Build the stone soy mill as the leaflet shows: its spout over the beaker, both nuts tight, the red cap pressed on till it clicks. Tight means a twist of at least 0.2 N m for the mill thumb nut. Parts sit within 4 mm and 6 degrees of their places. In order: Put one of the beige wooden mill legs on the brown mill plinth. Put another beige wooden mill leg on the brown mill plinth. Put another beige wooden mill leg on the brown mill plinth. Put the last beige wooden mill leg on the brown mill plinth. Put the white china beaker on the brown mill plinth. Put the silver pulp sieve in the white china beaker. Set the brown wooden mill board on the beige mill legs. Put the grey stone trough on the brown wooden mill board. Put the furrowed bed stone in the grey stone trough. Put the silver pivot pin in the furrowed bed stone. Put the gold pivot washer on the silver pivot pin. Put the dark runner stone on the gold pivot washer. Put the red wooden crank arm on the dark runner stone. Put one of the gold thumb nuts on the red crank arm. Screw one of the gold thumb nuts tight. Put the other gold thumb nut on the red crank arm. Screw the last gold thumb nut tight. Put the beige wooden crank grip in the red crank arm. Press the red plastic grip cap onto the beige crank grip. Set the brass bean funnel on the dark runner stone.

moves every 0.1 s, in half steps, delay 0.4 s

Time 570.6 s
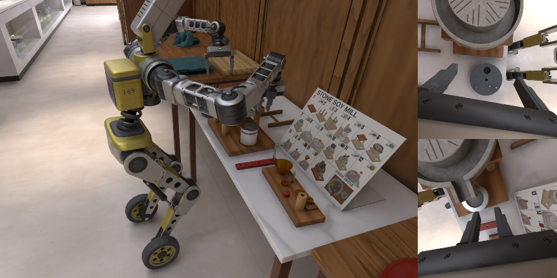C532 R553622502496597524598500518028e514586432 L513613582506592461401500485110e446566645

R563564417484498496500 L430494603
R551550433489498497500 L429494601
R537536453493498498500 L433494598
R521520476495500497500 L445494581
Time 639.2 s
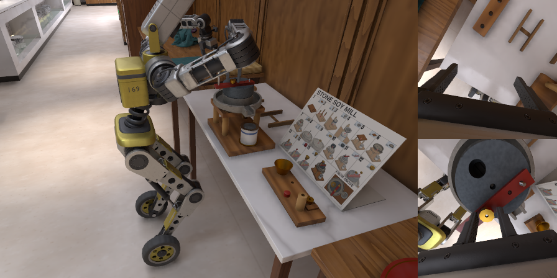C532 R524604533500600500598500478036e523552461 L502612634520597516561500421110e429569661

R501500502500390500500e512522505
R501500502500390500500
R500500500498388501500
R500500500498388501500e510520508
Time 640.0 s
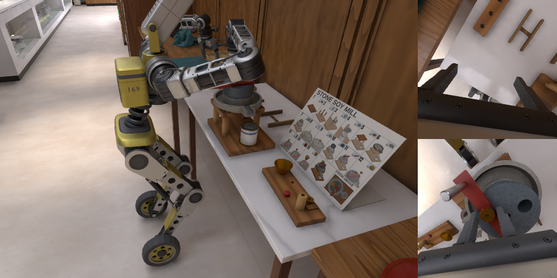C532 R524604533500600500510500600036e529563463 L502612634520597516561500421110e429569661

R500500500500460500500
R500498500500490500464
hold
R500500500
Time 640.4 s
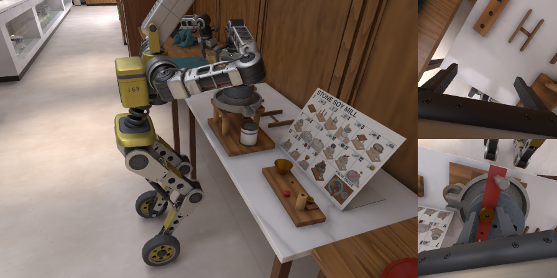C532 R524604534500600500426500567036e531567464 L502612634520597516561500421110e429569661

hold
R500500500500526500500
R500500500500572500500
R500500500500602500500e488476495
R500500500500610500500
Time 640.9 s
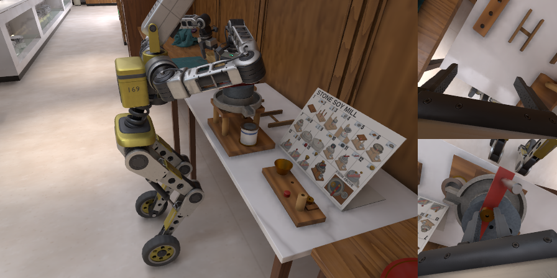C532 R524604534500600500420500560025e530565464 L502612634520597516561500421110e429569661

R502500499500612500500
R502500499500612500500e488476495
R500500500500612500500
R500500500499610498500
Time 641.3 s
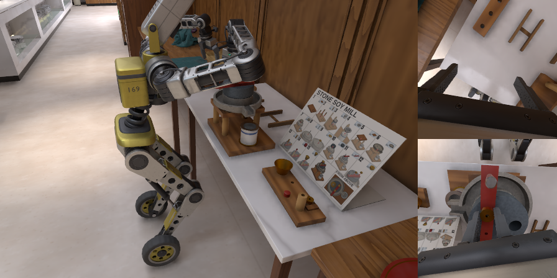C532 R524604534500600500455500589025e529563463 L502612634520597516561500421110e429569661

R500500500499610498500e484474496
R501500498500612500500
R501500498500612500500
R500500500500612500500e484472500
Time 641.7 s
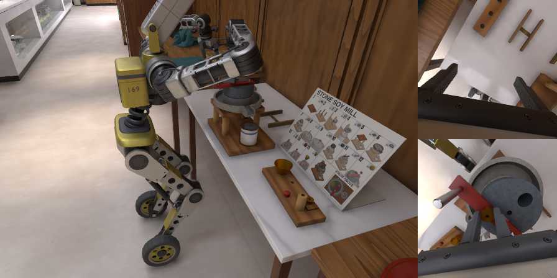C532 R524604534499600500537500593025e526558462 L502612634520597516561500421110e429569661

R500500500498612499500
R500500500498612499500
R499500498500612500500e478470502
R499500498500610500500
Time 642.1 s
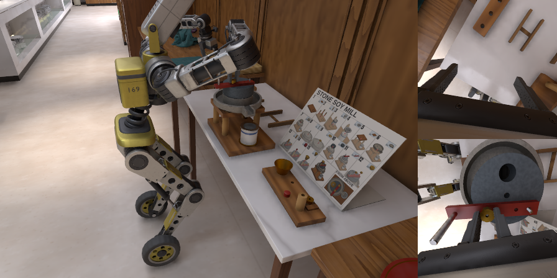C532 R524604533499600501594501533025e523553461 L502612634520597516561500421110e429569661

R500500500498610501500
R500498500498612501500e475468509
R500500500498612501500
R500500500500612500500
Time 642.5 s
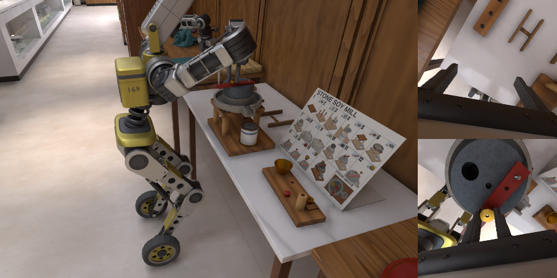C532 R524604533500600501587501451025e519546461 L502612634520597516561500421110e429569661

R500500500500612500500e470466512
R500498500498612501500e474468513
R500498500498610501500e486482510
R500498500500610500500e495496503
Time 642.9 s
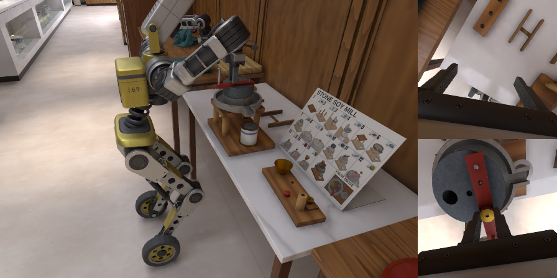C532 R524604534500600501521501402025e514540462 L502612634520597516561500421110e429569661

R500498500500612500500
R500498500500612500500
R500498500500586500500
R500498500500540500500
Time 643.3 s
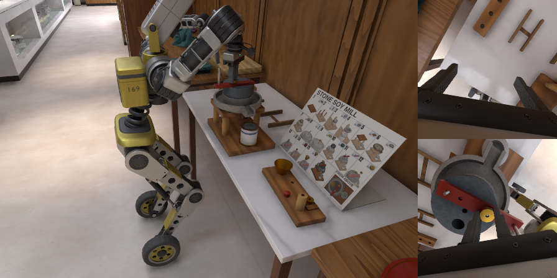C532 R524604534500600500440500420025e509534464 L502612634520597516561500421110e429569661

R500498500500510500500
hold
hold
R500498500500500500514
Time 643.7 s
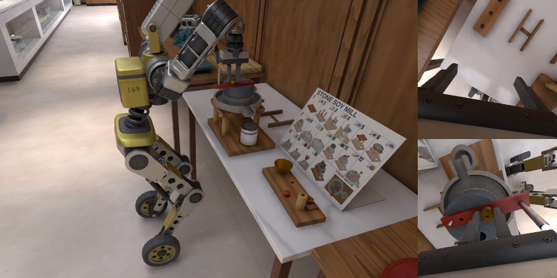C532 R524604534500600500401500485025e505531466 L502612634520597516561500421110e429569661

R500498500500500500511
hold
hold
R500500500500474500500
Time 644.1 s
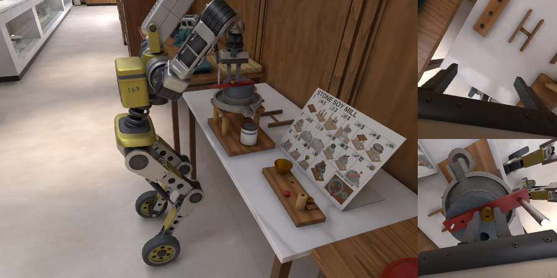C532 R524604534500600500401500489025e505530467 L502612634520597516561500421110e429569661

R499502498500428500500
R499502498500398500500
R500500500500390500500
R500500500500388500500
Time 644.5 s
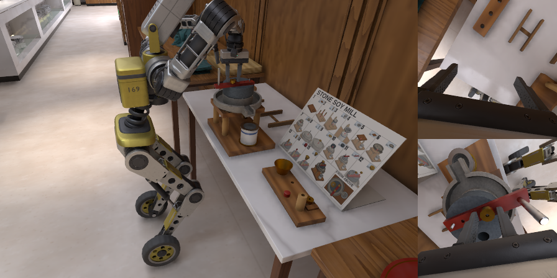C532 R524604534500600500401500489036e504530467 L502612634520597516561500421110e429569661

R500500500500388500500
R500500500500388500500
R500500500500388500500e521526494
R500502500500388500500
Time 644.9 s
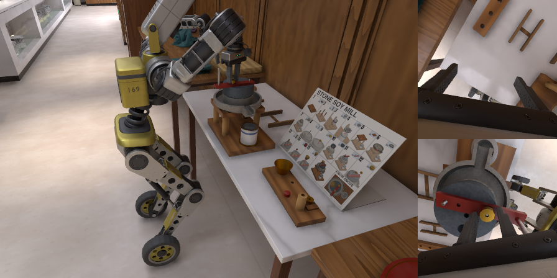C532 R524604534500600500437500422036e511536464 L502612634520597516561500421110e429569661

R500500500500388500500
R502500499500388500500e519526495
R502500499500388500500
R500500500500388500500
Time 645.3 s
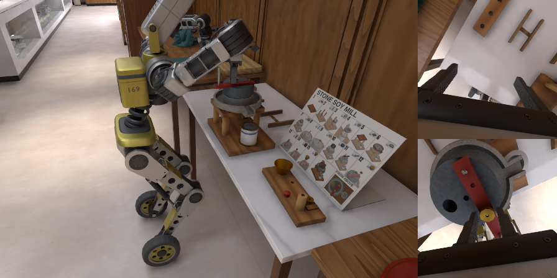C532 R524604533500600500518500402036e517543462 L502612634520597516561500421110e429569661

R500500500500388500500e516526498
R500500500500388500500
R500500500500388500500
R500502500500388500500e513522503
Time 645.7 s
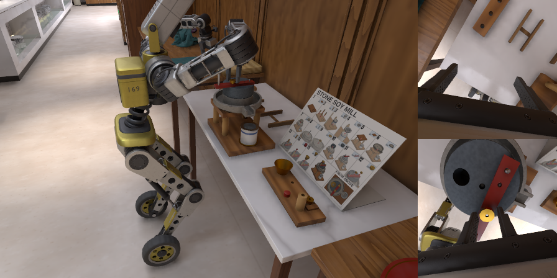C532 R524604533500600500586500449036e521549461 L502612634520597516561500421110e429569661

R500502500500388500500
R500500500500388500500
R500500500498388501500e512522505
R501500502500388500500
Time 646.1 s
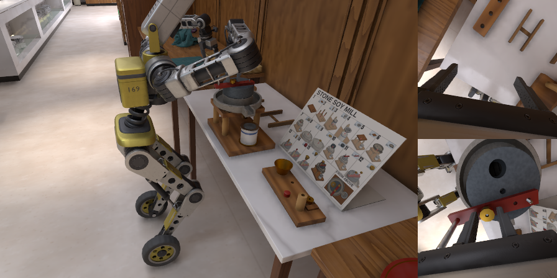C532 R524604533500600500595500531036e525556462 L502612634520597516561500421110e429569661

R501500502500386500500
R500500500500412500500e507516504
R500500500498460501500
R500500500498490501464
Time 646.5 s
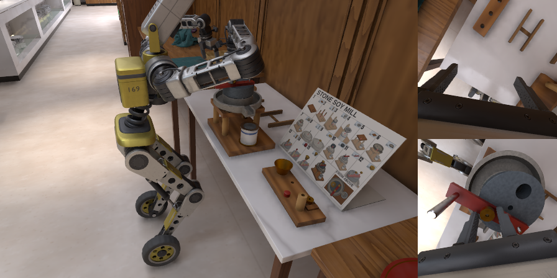C532 R524604533500600500539500592036e528561462 L502612634520597516561500421110e429569661

hold
hold
hold
R500500500500526500500
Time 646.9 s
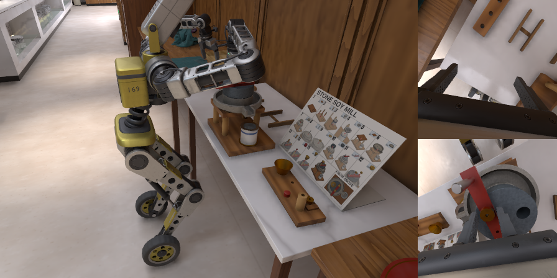C532 R524604534500600499489501599033e530564463 L502612634520597516561500421110e429569661

R500500500500570500500
R500500500500600500500e490478492
R500500500502608499500
R500500500502610499500
R500500500500610500500e486476493
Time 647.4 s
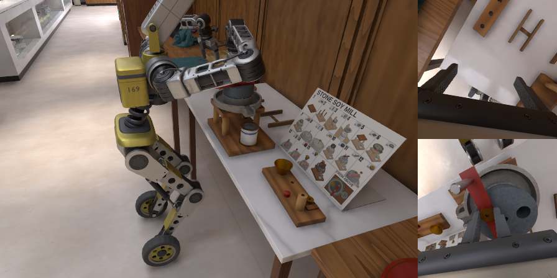C532 R524604534500600499496501600025e529564463 L502612634520597516561500421110e429569661

R500500500500610500500
R500500500499610498500
R500500500499608498500e485474498
R500500500499608498500
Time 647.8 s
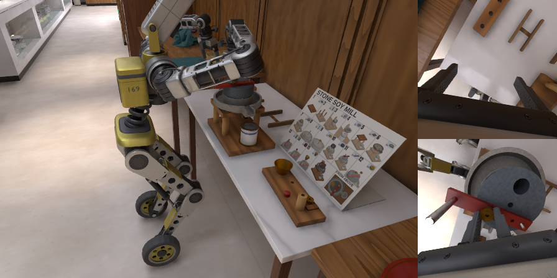C532 R524604533499600500560501580025e527559462 L502612634520597516561500421110e429569661

R500500500499610498500
R502500499499610498500e481470499
R502500499499610498500
R503500497499610498500
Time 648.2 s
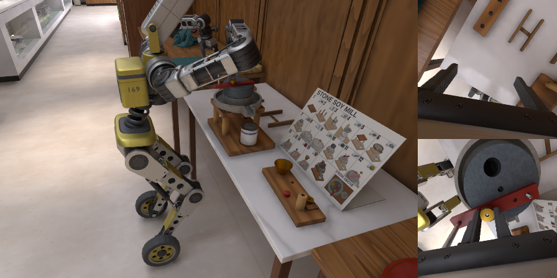C532 R524604533499600500600501498025e524554461 L502612634520597516561500421110e429569661

R505500497498610499500
R507500494498610499500e478470504
R507500494498584499500e480474503
R505500495498540499500e490486503
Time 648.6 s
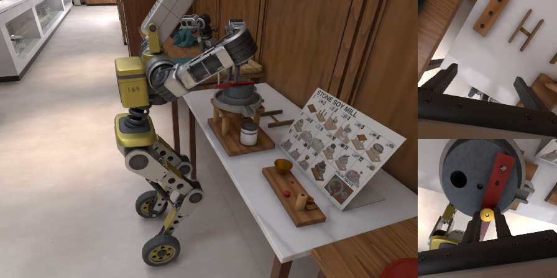C532 R524604533500600501566501425025e520548461 L502612634520597516561500421110e429569661

hold
hold
hold
hold
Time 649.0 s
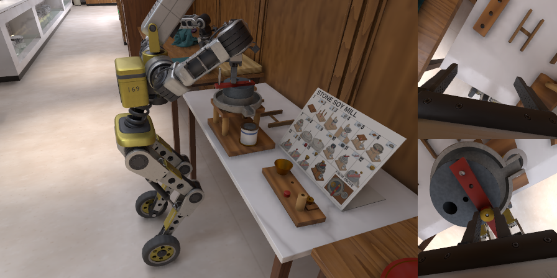C532 R524604533500600501502501400025e516543461 L502612634520597516561500421110e429569661

hold
hold
hold
R501500498498502501515
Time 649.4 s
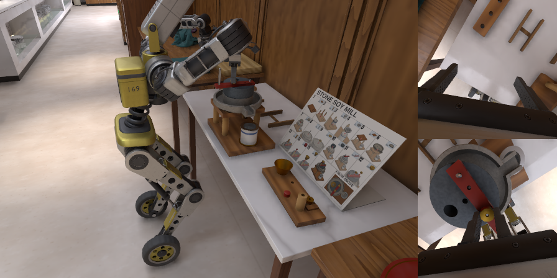C532 R524604533500600501493501400025e516543461 L502612634520597516561500421110e429569661

R500500500
R498500501
R498496501499500498504
R501470498
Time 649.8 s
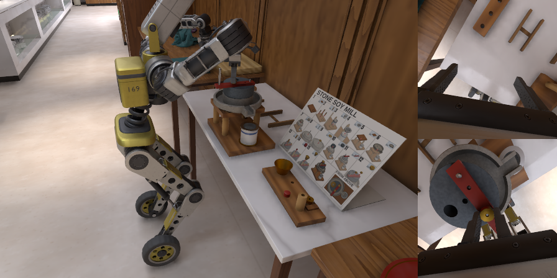C532 R524604533500600501492501400025e516543461 L502612634520597516561500421110e429569661

R507448486500502500500
R526460450500514500500
R545488412500526500500
R553518393500534500500e480538414
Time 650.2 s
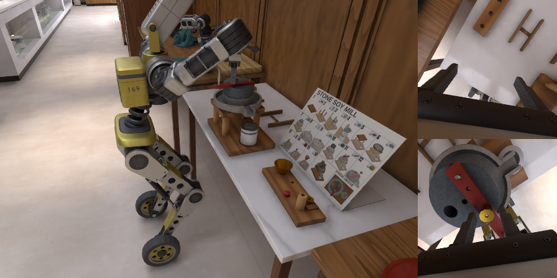C532 R524604533500600500492500400044e516542461 L502612634520597516561500421110e429569661

R553538395500538500500e479544421
R552548398498540501500e481552428
R552552398498540501500e481556435
R550554400500540500500e484568438
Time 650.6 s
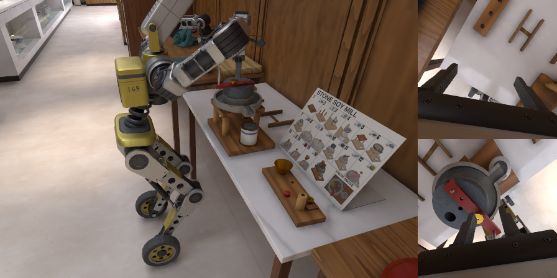C532 R528596525501600500484501401044e513544452 L502612634520597516561500421110e429569661

R550552400500540500500e484570446
R552554399498540501500e481568453
R552554399498540499500e479564460
R552554398498540499500
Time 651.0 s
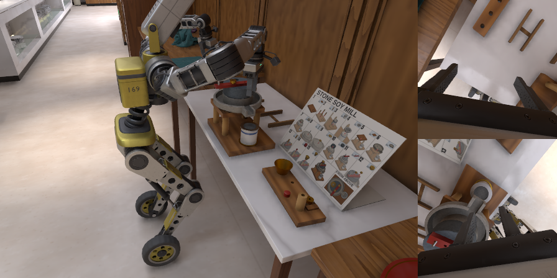C532 R541606499500600501453500412044e508555435 L502612634520597516561500421110e429569661

R550554398498540501500
R552552399498540501500
R552552399498540499500
R552554399499540498500e496528493
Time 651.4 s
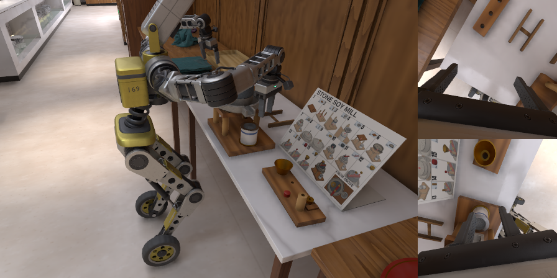C532 R552617477500600501429501430044e504570424 L502612634520597516561500421110e429569661

R552554398499540498500e501524498
R554554397498536499500
R555552401498532499500
R553552401499530498500
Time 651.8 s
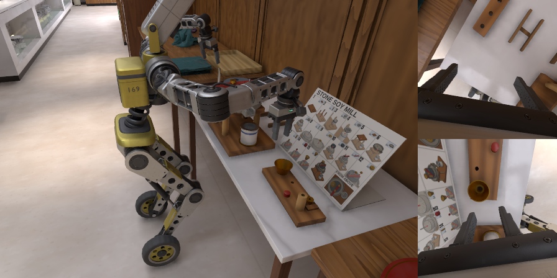C532 R563629455499600500411500455044e500578420 L502612634520597516561500421110e429569661

R550552406499526498500
R537552435498516499500
R522548467498508499500
R511530487
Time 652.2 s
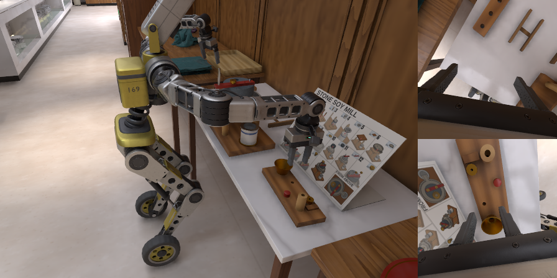C532 R573639435499600500402499478044e504582422 L502612634520597516561500421110e429569661

hold
R502500501499500498500
hold
R500502500
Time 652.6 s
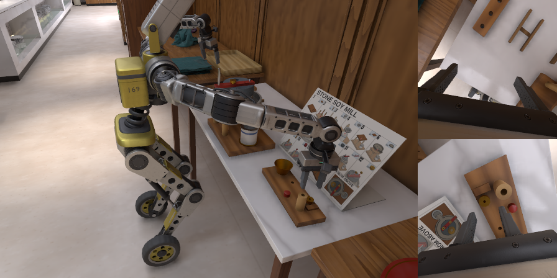C532 R582652418499600500400499495044e512584428 L502612634520597516561500421110e429569661

R502520499
R502538501
R502544501
R502542501
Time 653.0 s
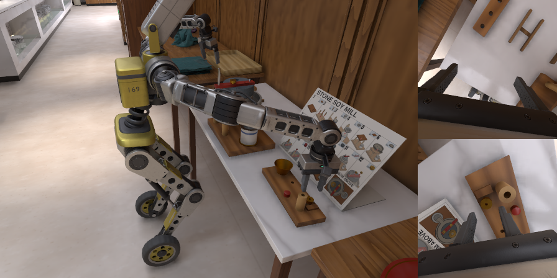C532 R582653418500600500400500495044e512585428 L502612634520597516561500421110e429569661

R500534500
R500524500
hold
R500502500
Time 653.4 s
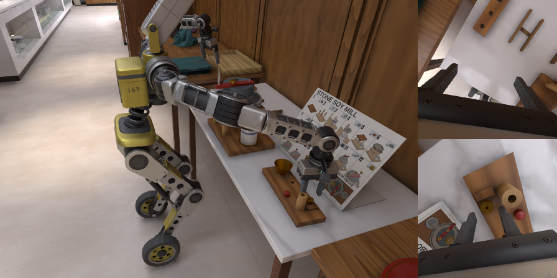C532 R583660418500600500400500495044e514587429 L502612634520597516561500421110e429569661

hold
R500500500500500500460
R500500500500500500460
R500500500500500500475
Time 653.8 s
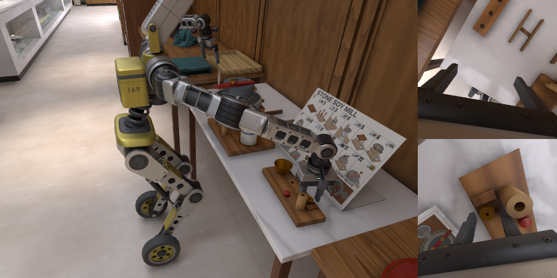C532 R583665418500600500400500495044e515589430 L502612634520597516561500421110e429569661

hold
hold
hold
hold
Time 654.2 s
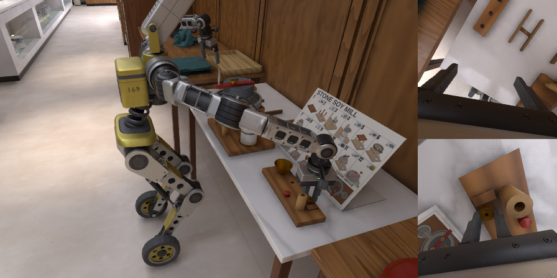C532 R583665418500600500400500495025e515589430 L502612634520597516561500421110e429569661

hold
R500480500
R500454500
R499424504
R493406514500496500500
R483412546500486500500
R473430577501476502500
R469444595501468502500
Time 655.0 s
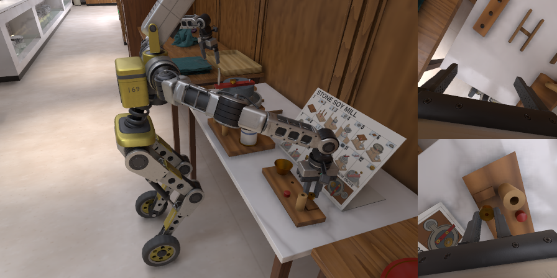C532 R583661418500600500400500495025e514587429 L502612634520597516561500421110e429569661

R465450604501464502500
R464454607500462500500
R464456607500460500500
R464456607501458502500
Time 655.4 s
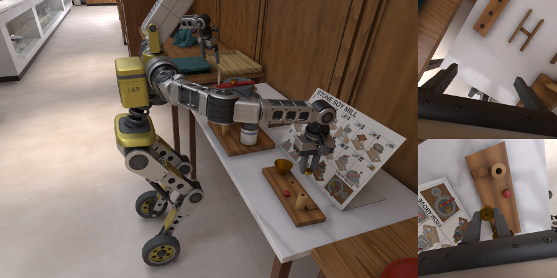C532 R579641430500600500402500482025e507582424 L502612634520597516561500421110e429569661

R464454609502456501500
R464454607502456501500e520470522
R464454607501456502500
R464454607501456502500
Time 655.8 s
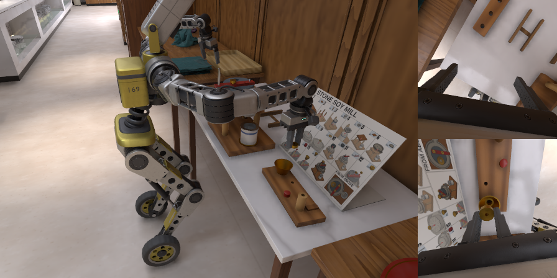C532 R571630453501600499411501454025e505580423 L502612634520597516561500421110e429569661

R463456605501456502500
R465456604501456502500
R465454604501456502500e533458553
R465454604500458500500e530454560
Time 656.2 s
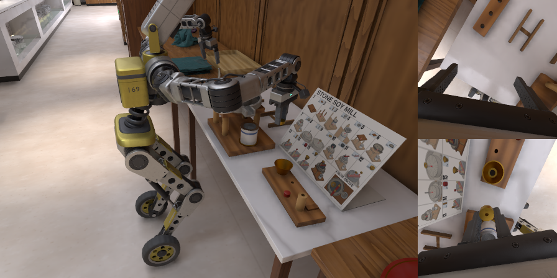C532 R563620476501600499431500428025e509574427 L502612634520597516561500421110e429569661

R465454604502458499500e529458565
R465454604502458501500e527462571
R465456604501458502500
R466468606500462500500
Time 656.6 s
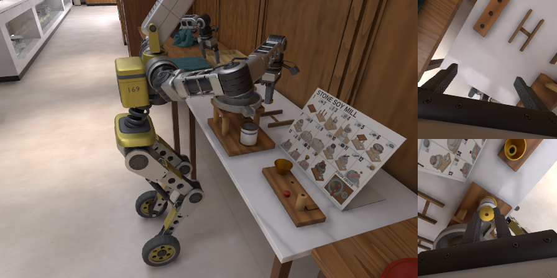C532 R555610499500600499459499409025e516566437 L502612634520597516561500421110e429569661

R466482606502470499500
R473494586502480499500
R481500561500486500500
R490500532
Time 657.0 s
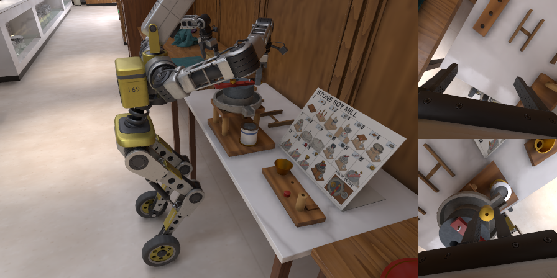C532 R548600523500600499490499401025e523557454 L502612634520597516561500421110e429569661

hold
R500500500502500499500
hold
R501502498
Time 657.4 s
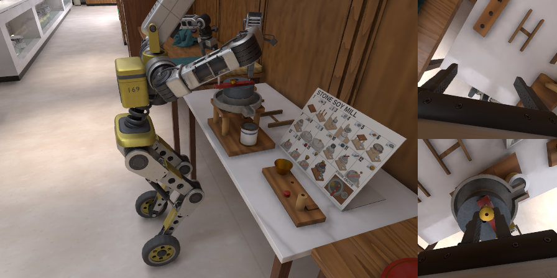C532 R542599539500600499505499400025e526554469 L502612634520597516561500421110e429569661

R501510496
R501522496
R501526496
R499524498
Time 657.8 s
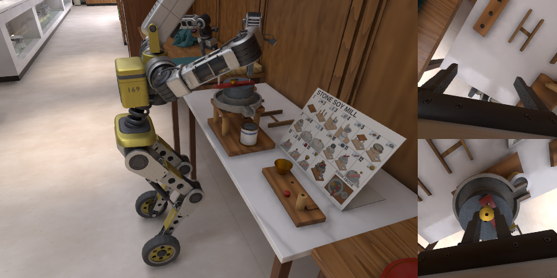C532 R542599540500600500505500400025e526554470 L502612634520597516561500421110e429569661

R500514500
hold
hold
R500502500500500500515
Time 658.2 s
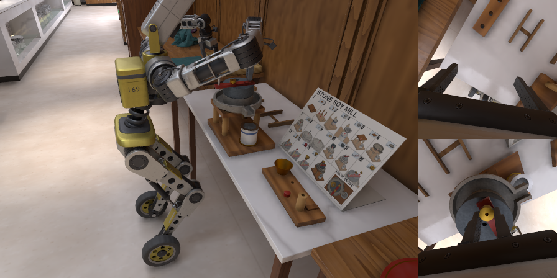C532 R542602539500600500505500400025e527555469 L502612634520597516561500421110e429569661

hold
hold
hold
R502498499
R506498500
